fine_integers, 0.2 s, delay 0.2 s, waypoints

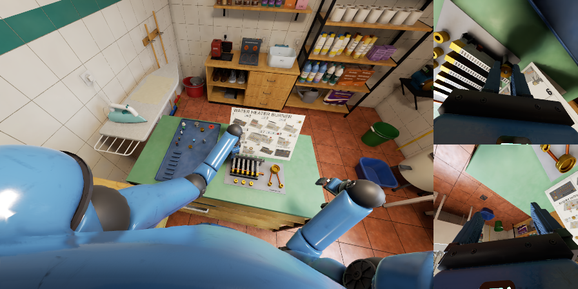R 390 -410 1106, 37 -23 -90, 53 85 0, 94. L 561 34 952, 0 0 -100, 85 53 0, 23. Base. Camera 101 16 1718, 55 13 -82, 23 -97 0
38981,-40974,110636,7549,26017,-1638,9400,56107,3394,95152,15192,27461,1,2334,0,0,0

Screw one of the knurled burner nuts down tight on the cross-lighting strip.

38924,-40970,110654,7549,26015,-1634,9400,56052,3332,95210,25921,17696,-24,1805,-2,-1,-1
